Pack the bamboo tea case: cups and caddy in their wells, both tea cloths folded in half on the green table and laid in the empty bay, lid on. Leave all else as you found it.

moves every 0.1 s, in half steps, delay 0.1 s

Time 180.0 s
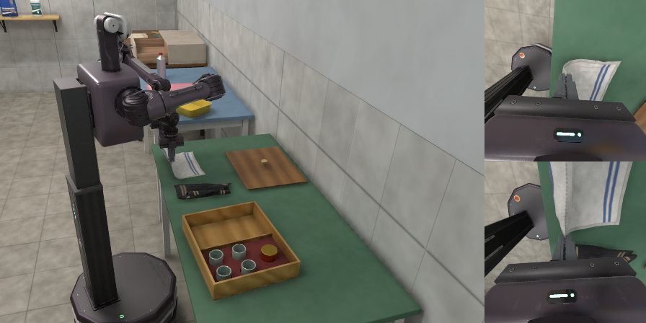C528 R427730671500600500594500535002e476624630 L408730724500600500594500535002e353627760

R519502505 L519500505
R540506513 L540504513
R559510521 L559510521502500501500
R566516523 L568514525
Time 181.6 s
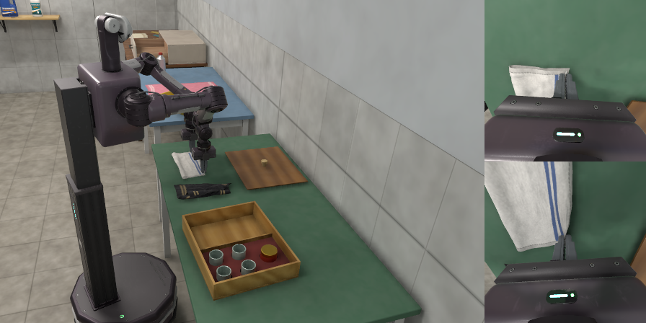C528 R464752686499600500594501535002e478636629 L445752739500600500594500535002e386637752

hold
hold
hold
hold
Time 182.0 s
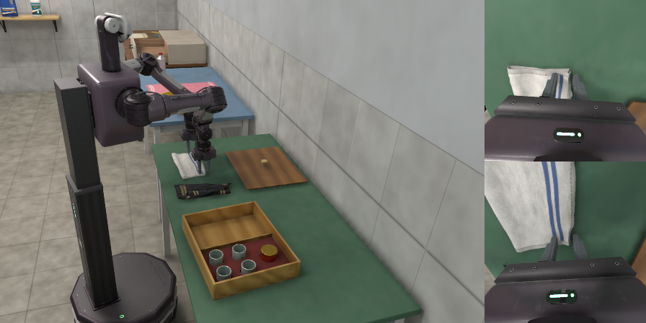C528 R464752686500600500594500535030e478636629 L445752739500600500594499535030e386637752

hold
hold
hold
R499500496
R497500495 L497498497
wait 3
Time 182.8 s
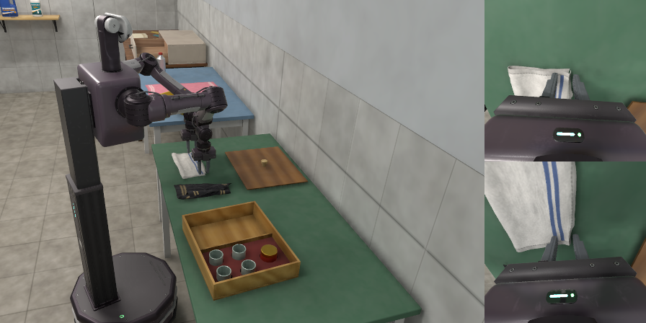C528 R464752685500600500594500535030e478636629 L444752739500600500594499535030e386637752

R501478498500500500503 L499478498500500500503
R499454498500500500506 L497454497500500500506
R490434493 L490434493
R475428487500500500508 L475426487502500501508
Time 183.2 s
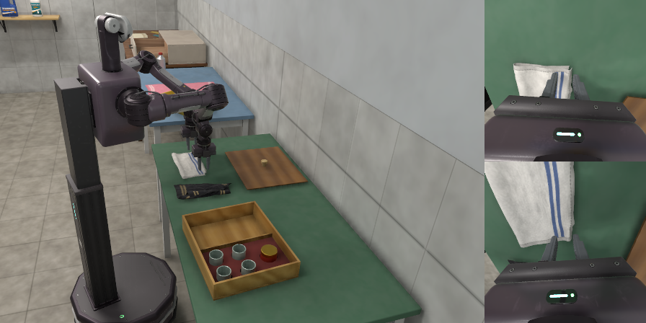C528 R463744685500600500594500535030e479630626 L444743738501600500594499535033e383633754

R448446479e500464494 L450444478
R425474471 L425474471e450482517
R416492468 L415494470e446494516
R419498469 L419500469e451500513
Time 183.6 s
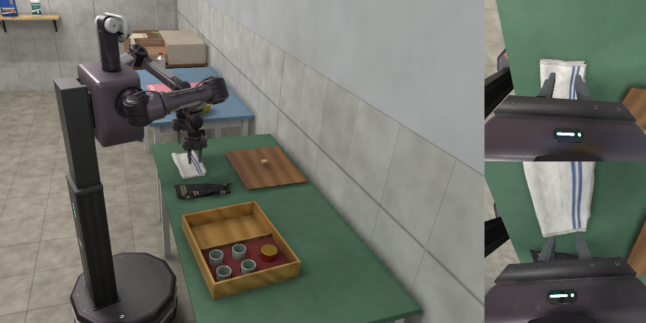C528 R449736680500600500594500535038e479625626 L429736733501600501594499535038e371628757

R439500474 L437500474
R457500482500500500503 L457500482499500502503
R478502490 L479500488e484512504
L493498494
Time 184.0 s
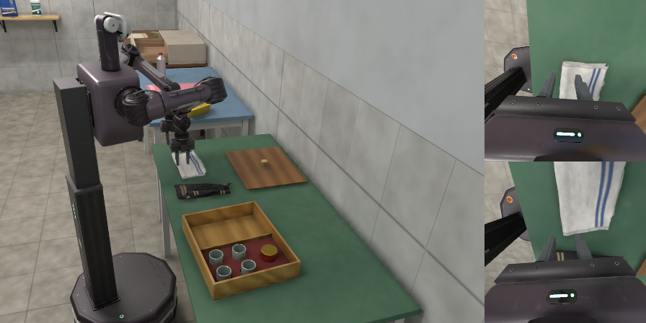C528 R439736676500600500594500535038e478626628 L419736729500600501594500535041e363629759

hold
R501498498500500500503
R499498498500500500503
R499498498502500501503
R499498498502500501503
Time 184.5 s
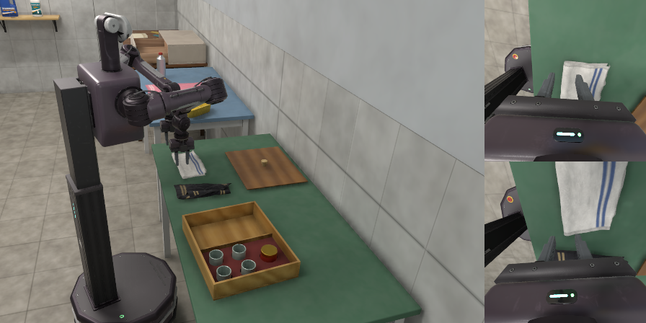C528 R439736676500600500594500535038e478626628 L419736729500600501594500535041e363630759

hold
hold
hold
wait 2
R502516492 L501518496
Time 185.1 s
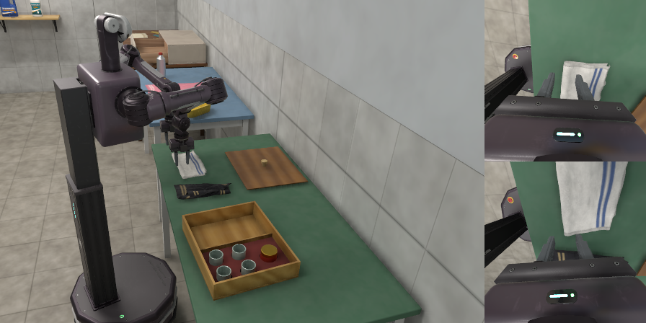C528 R439736676500600500594500535041e478626628 L419736729500600501594500535041e363630759

R505536489498500499500 L502536494498500499500
R505550489 L502552494
R502556492 L501558496
R500552494 L499552498e509538498
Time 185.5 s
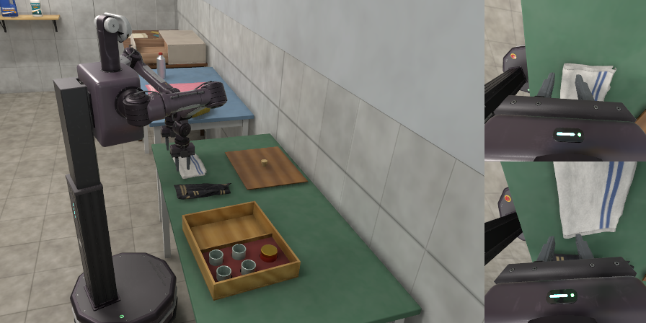C528 R440747675500600499594501535041e478633629 L420747729500600500594500535041e367635759

R501540496 L499540498e505536497
R499528498 L499526498
R499518498501500498460 L499516496501500498460
R501510498 L499510498
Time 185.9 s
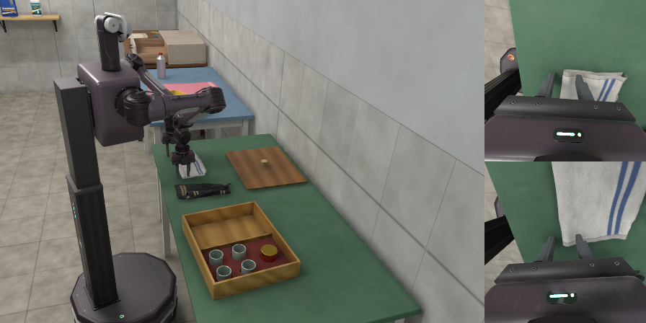C528 R440754675500600499594500535041e477637630 L420754729500600500594500535041e367640758

hold
R501504498 L499504498
hold
R495504495499500502500
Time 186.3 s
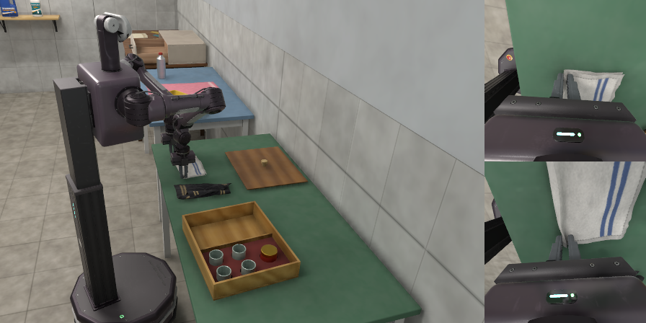C528 R440754675501600500594499535004e476637631 L420754728501600500594499535002e367640758

hold
hold
hold
R501500496 L498500499
R501482496 L500482500
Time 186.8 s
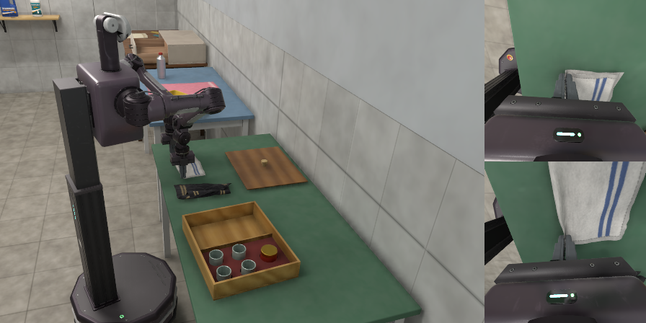C528 R440754675500600500594500535002e477638630 L420754728501600500594499535002e367641758

R502456499 L502456501
R506428500 L506428500
R510412501 L510410501
R514404502 L514404502
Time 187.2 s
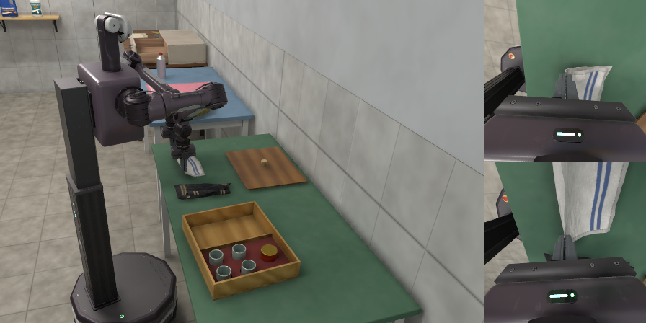C528 R442740675500600500594500535002e479628627 L421740729501600500594499535002e363635759

R517402505 L517402505e496456499
R519402505 L517402505e501452496
R517402505 L517402505e504446493
R517402505500502500500 L520400503e508430488
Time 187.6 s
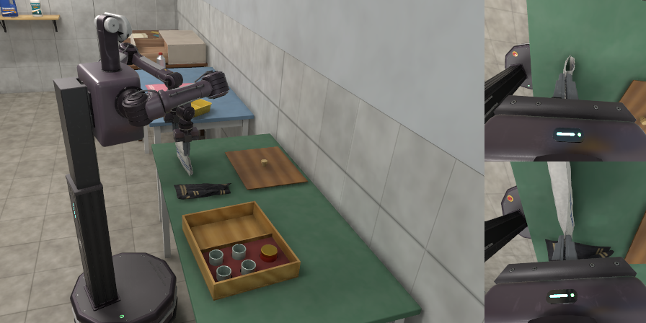C528 R445721677500600500594500535002e479618622 L425721731501600500594499535002e362627759

R514406502500504500500 L520404503500504500500e511430482
R504420495499512502500 L529420502500514500500e520442481
R491440489500522500500 L536440498500522500500e531448478
R482468484500530500500e496484491 L538466496501528502500e539462480
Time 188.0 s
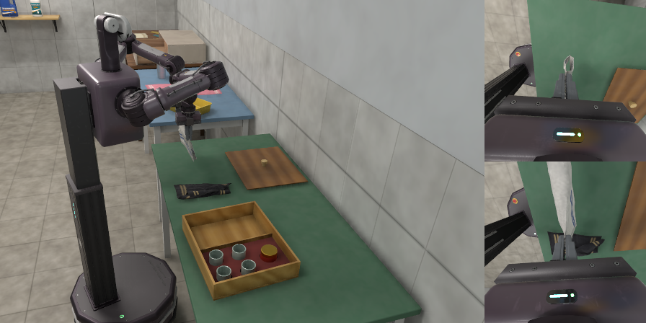C528 R446701676500600500597500526002e478606615 L431701732501600500597499526002e364610755

R476488483500532500500e494484498 L539488494500532500500e542482485
R471498484500532500500e491484504 L536498489500534500500
R469500485500534500500e495492505 L534500489500534500500
R473500486500530500500e499502504 L530500488501530498500
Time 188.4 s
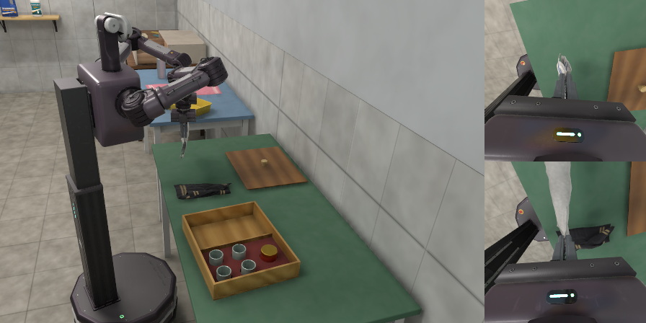C528 R442699674500600500600500504002e477603614 L439699730500600500600500504002e371607752

R477500487500526500500e503508505 L526498489501524498500
R484500491500518500500e503508505 L519498491501518498500
R489500495500510500500e501502502 L512498493500510500500
L503500497500504500500
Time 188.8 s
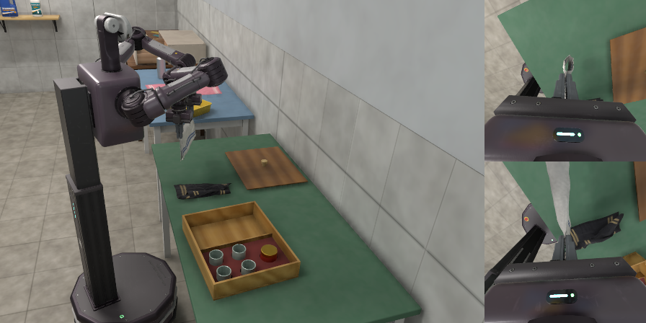C528 R437699672500600500599500487002e477604616 L445699729500600500599500487002e377606750

hold
hold
L499498498
hold
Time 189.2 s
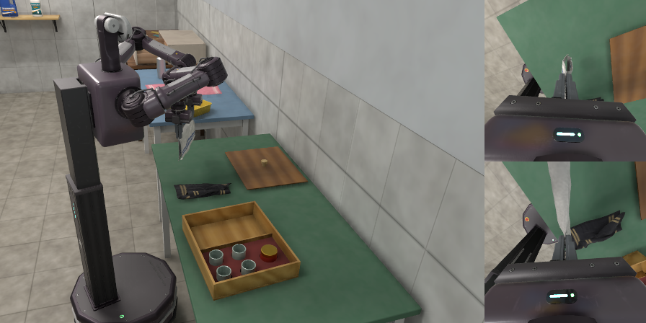C528 R437699672500600499599500487002e477604616 L445699729501600500599499487002e377606750

hold
B501499496
B502498487
B503497478
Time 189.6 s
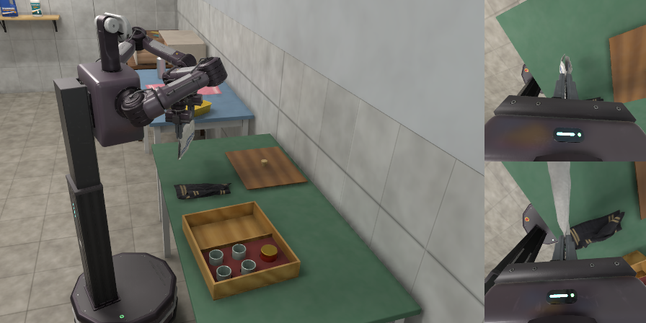C528 R438699671500600499599499485002e477604614 L446699728501600499599499485002e379606750

B505496469
B507494461
B508492453
B508491446
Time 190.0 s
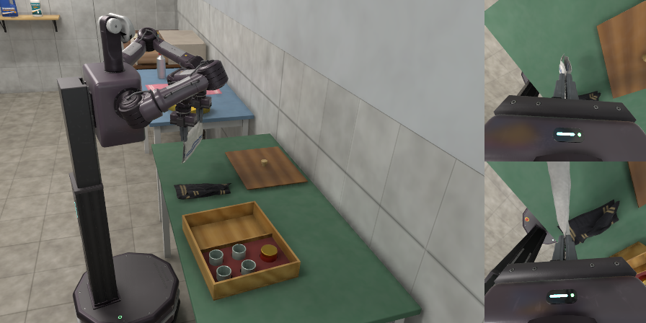C528 R446699662500600499596500474002e478604600 L461699717500600499597499474002e397606747

B509491439
B510490433
B510489429
B511488425
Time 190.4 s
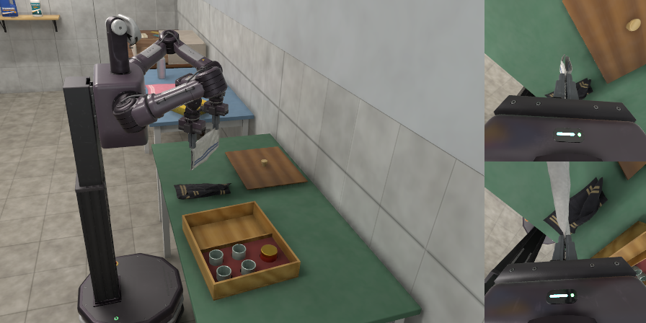C528 R457699643500600499589500455002e476604577 L483699695500600499589499455002e426606737

B512488422
B512488421
B512488420
B512488420
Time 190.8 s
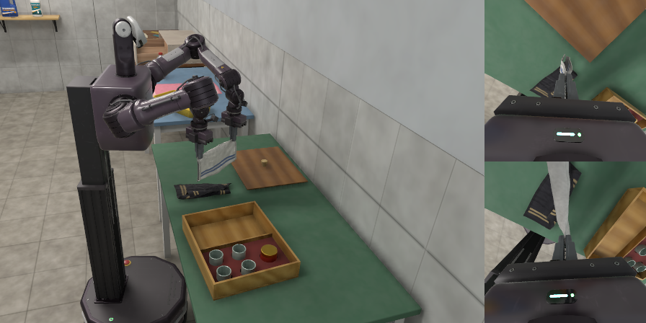C528 R466700619500600499575500434002e468604550 L503699663500600499576500435002e458606717

B511488422
B511488425
B511489428
B510490432
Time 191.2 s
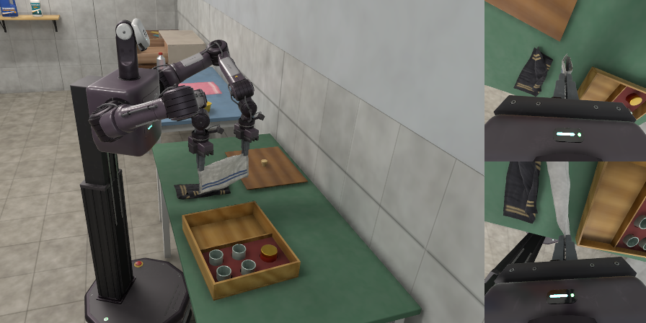C528 R468699594500600499558500419002e454604527 L514699628500600499558500419002e483606692

B509490437
B509491444
B508493450
B506494458
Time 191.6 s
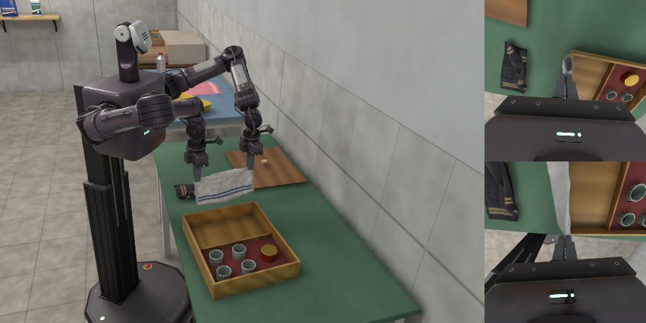C528 R465699576500600500543500410002e440604512 L517699600500600500543500410002e498606669

B505495466
B504496475
B503498484
B501499493
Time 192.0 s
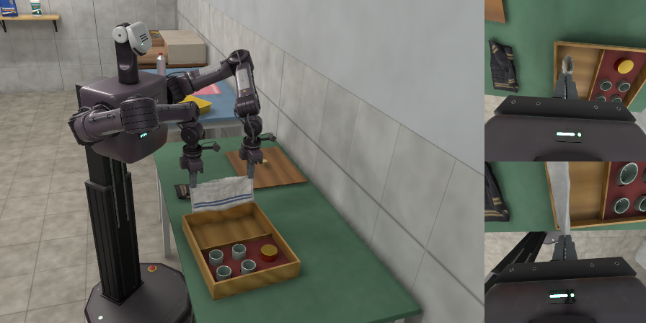C528 R463699567500600500535500406002e433604506 L517699588500600500536500407002e503606658

hold
hold
hold
hold
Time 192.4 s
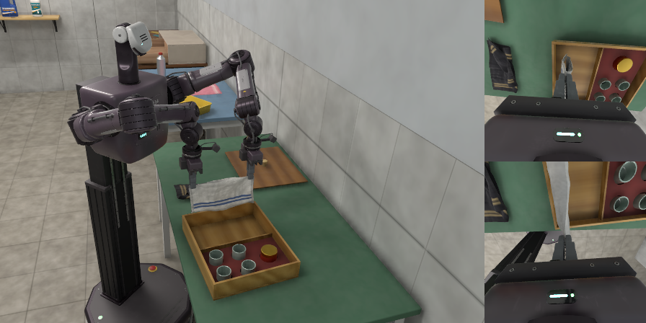C528 R463699568500600499535500406002e433604506 L517699588500600499535499406002e503606657

hold
hold
hold
hold
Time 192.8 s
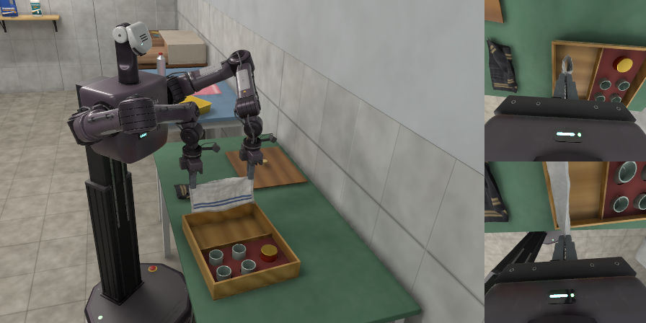C528 R463699567500600499535500406002e433604506 L517699588500600499535499406002e503606657

hold
hold
hold
hold
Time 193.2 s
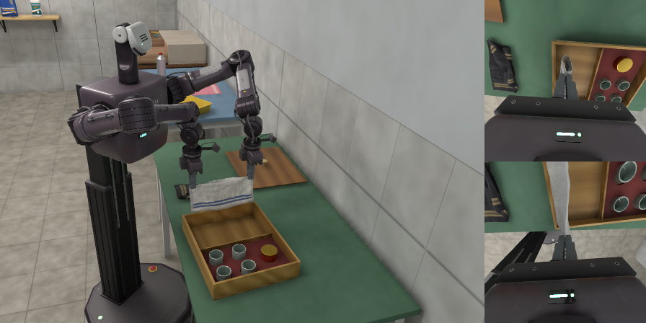C528 R463699567500600499535500406002e433604506 L517699588500600499535499406002e503606657

hold
R503520505500498500500 L502520509500498500500
R506542508501496498500 L504542514
R507562506 L505562512500498500500
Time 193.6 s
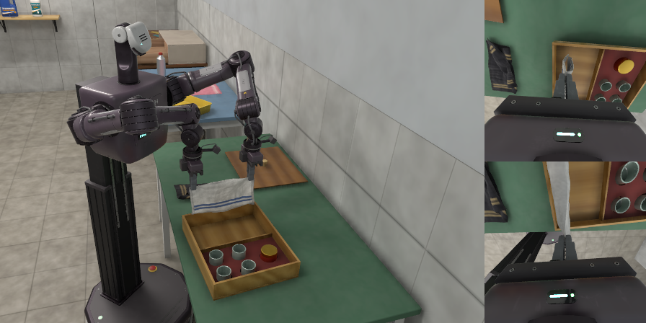C528 R464704568500600500537500407002e435606507 L518704589500600499536500407002e504608658

R503572503 L502572507
R501576498502500501500 L499576502
R499572496 L499572496501500498500e511532474
R502564484 L502564484
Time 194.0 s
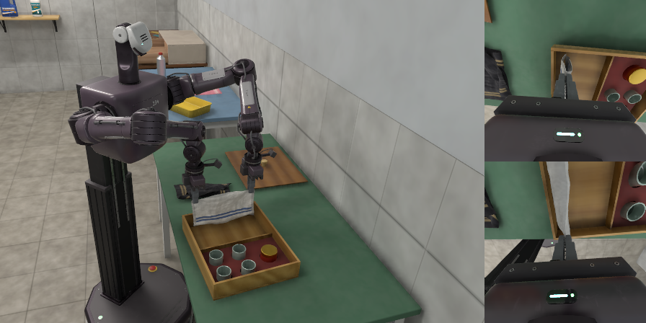C528 R465719569499600500537500407002e439614508 L519719590500600500537500407002e507615656

R506556473 L506554473
R510548463 L510548465
R514542458 L513542460
R514540458e494512490 L514538458
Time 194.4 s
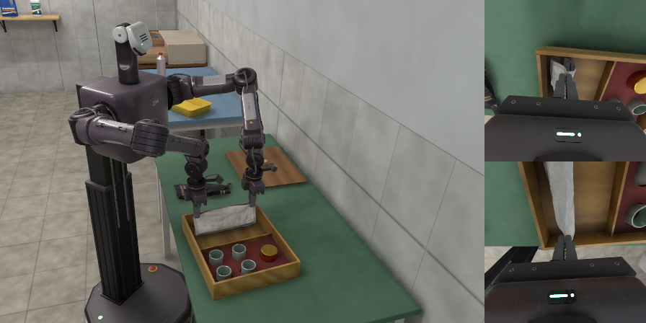C528 R468731562500600500537501407002e440621507 L521731584500600500537500407002e508621647

R513538460e496512493 L514538458
R513538460e495522488 L513538460
R513540460 L513538460
R514540458 L514540458e490546447
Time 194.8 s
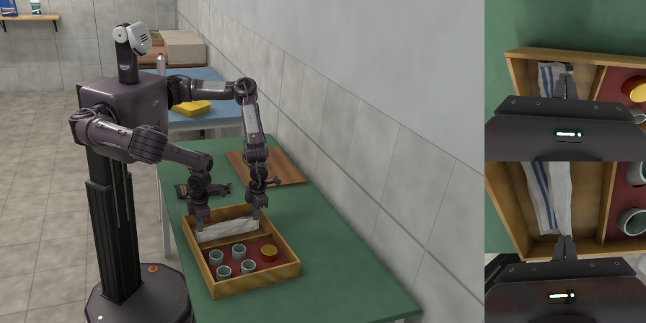C528 R472741552500600501537501407002e438626503 L525741573500600500537500407002e508630633

R513538460e488544482 L513540460e491552450
R512532466e488538482 L511532468
R508524473498500499521e494522490 L507522475500500500521
R504512487e501510498 L504510487
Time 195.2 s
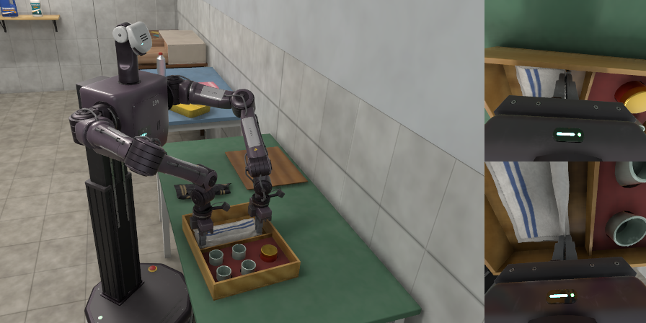C528 R475749544500600500537500407002e436633500 L528749565500600500537500407002e505638624

R499504498 L499504498
R499498502 L499498502
hold
hold
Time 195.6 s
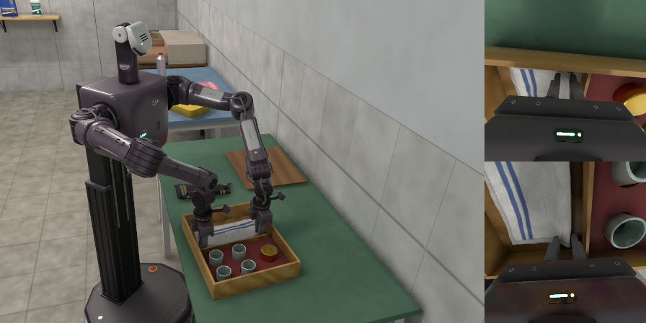C528 R475749544500600500537500407023e436633500 L528749565500600500537500407023e505638624

hold
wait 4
L497498503
hold
hold
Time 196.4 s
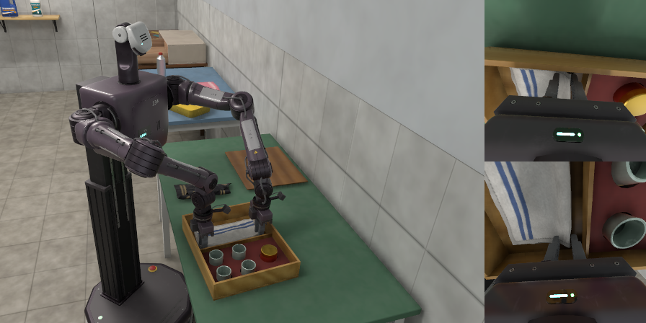C528 R475749544500600500537500407023e436633500 L528749565500600500537500407023e505638624

L499498502
hold
R499496502 L498496501
R498484501 L498486501
R496470505 L497474503
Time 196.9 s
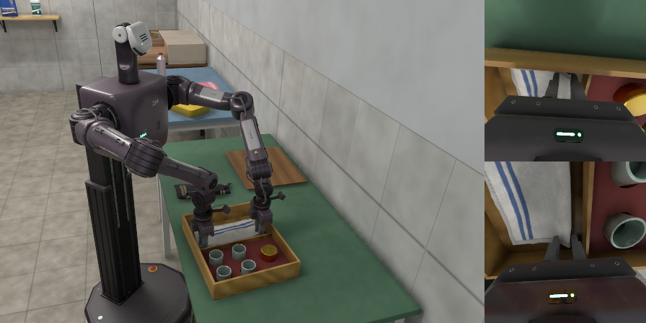C528 R475749544500600500537500407023e436633500 L528749565500600500537500407023e505638624

R492448514500502500500 L494458507
R488430528500504500505 L490444514500504500504
R478430548500508500500 L484438527500506500500
R470440569500512500510 L477442539500508500508
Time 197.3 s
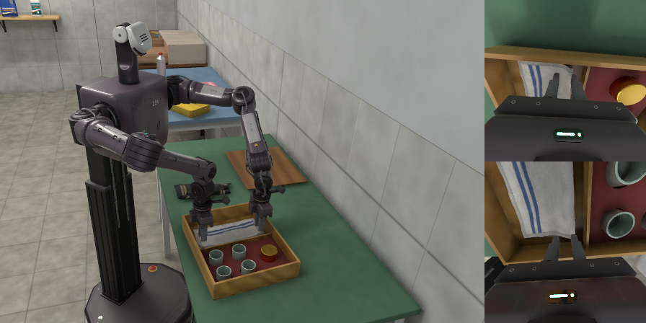C528 R473737548500600500535500406023e435626500 L527739567500600500535500406023e507630631

R466458584500514500500 L471452552500512500500
R464476590500514500514e534498543 L466464561500516500506
R461492593500514500500 L462478568500516500500
R461498595500514500505 L459488572500516500504
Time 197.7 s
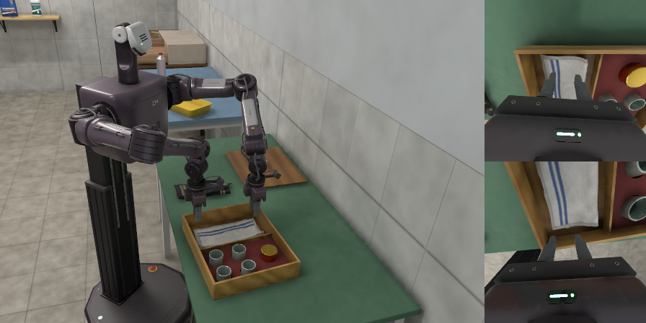C528 R466729567500600500525500403037e442625508 L521730579500600500526500403037e509623646

R459500592500516500500 L460496568502516501500
R463502587500516500500 L462500562502516501503e496488551
R469504572502512501500 L466504553500514500500
R477504552502508501500 L477506539500510500500
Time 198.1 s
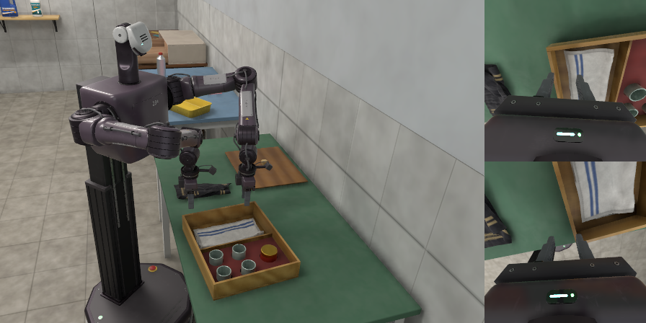C528 R459729584500600500515499401042e448629519 L513729592500600500515500401044e508621656

R485504525500504500500 L486504519
R494502507500502500503
hold
hold
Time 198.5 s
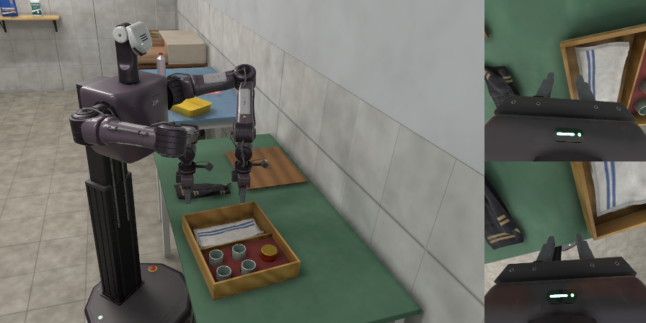C528 R456730592500600500511500401042e451631525 L510730598500600500511500401044e508621660

hold
hold
hold
hold
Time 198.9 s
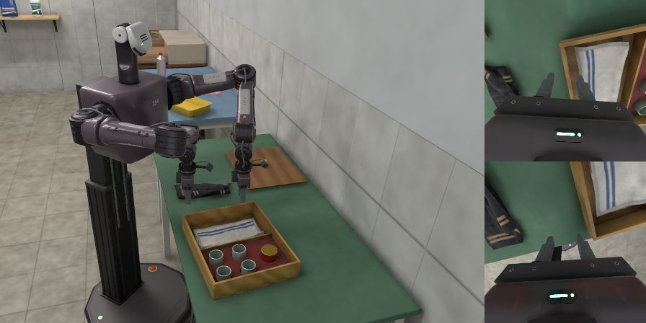C528 R456730592500600500511500401045e451631525 L510730598500600500511500401044e508621661

hold
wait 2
R497500497 L497500497
hold
hold
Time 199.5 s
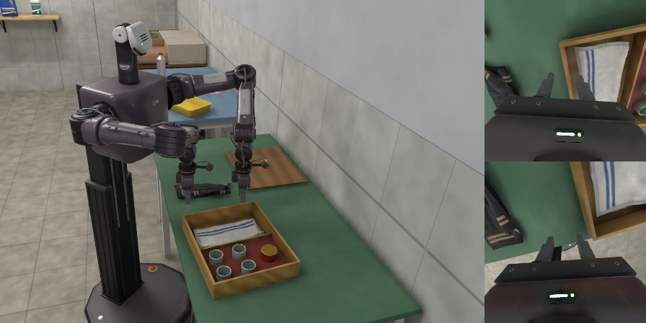C528 R456730591500600500511500401045e451631525 L510730597500600500511500401044e508622660

L498498499
hold
B499501500
B495505500
B487512501
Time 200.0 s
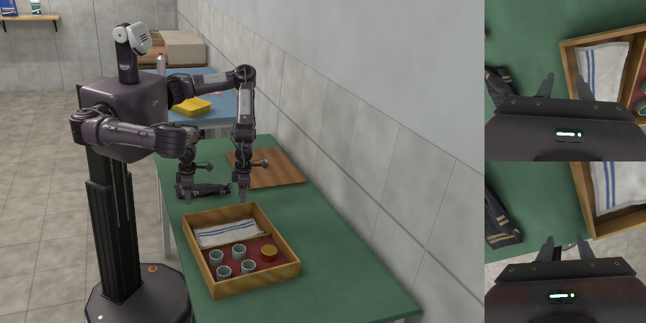C528 R456730592500600500511500401045e450631526 L510730598500600500511500401044e507622661

B478521501
B470529502
B464536502
B459540502
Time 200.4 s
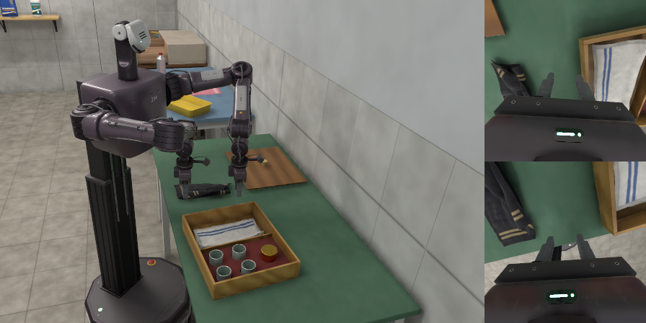C528 R450730609500600500511500401045e446631543 L505730615500600500512500401044e502621679

B456543502
B455543503
B456542503
B460539502
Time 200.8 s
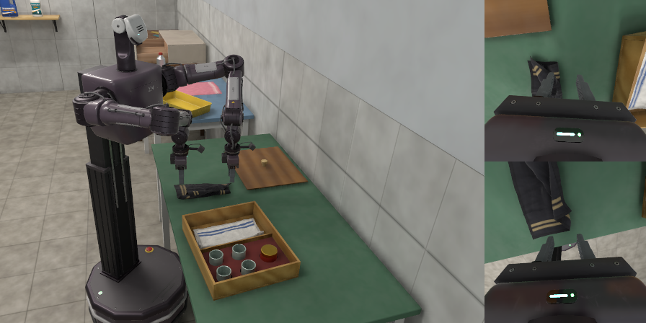C528 R442730636500600500512500401045e438631569 L497730643500600500512500401044e493622705

B465534501
B471528501
B478521502
B487512501
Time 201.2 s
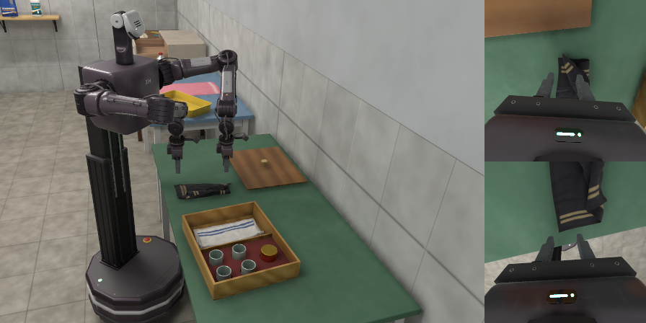C528 R437730653500600500512500401045e434631584 L492730660500600500513500401044e489622720

hold
hold
hold
hold
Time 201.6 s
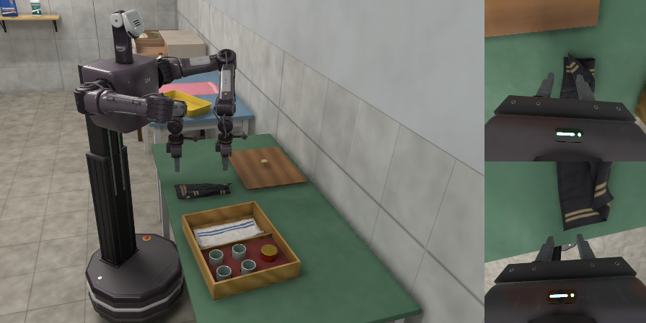C528 R436730654500600500512500401045e432631588 L491730661500600500513500401044e487622724

hold
hold
hold
hold
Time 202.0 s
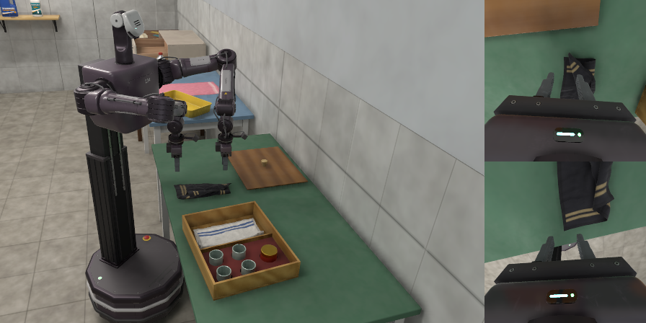C528 R436730656500600500513500401045e433631589 L491730663500600500513500401044e487622725

hold
hold
R498502501 L498504501500512500500
R498506501 L497510503500526500500
